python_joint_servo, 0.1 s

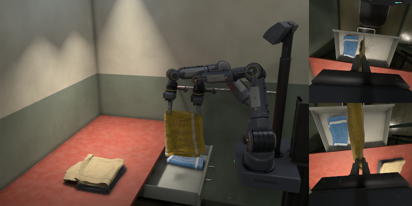R joints -4 44 26 61 -33 82 29, 583 -91 1136, 7 11 -99, -1 99 11, 8. L joints -79 52 -63 83 33 78 16, 405 -87 1137, 0 -10 -99, 0 99 -10, 7. Torso joints 582. Base. Camera 181 1602 1768, 27 -91 -32, -96 -28 -2
right.servo_j([-0.077, 0.769, 0.458, 1.063, -0.570, 1.430, 0.506])
right.gripper.move(0.008)
left.servo_j([-1.386, 0.914, -1.108, 1.441, 0.579, 1.355, 0.277])
left.gripper.move(0.007)
torso.move(0.582)
base.move(0.000, 0.000, 0.000)

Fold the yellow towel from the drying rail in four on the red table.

right.servo_j([-0.077, 0.771, 0.457, 1.060, -0.571, 1.431, 0.505])
right.gripper.move(0.005)
left.servo_j([-1.384, 0.914, -1.107, 1.439, 0.581, 1.356, 0.276])
base.move(0.002, -0.001, 0.000)
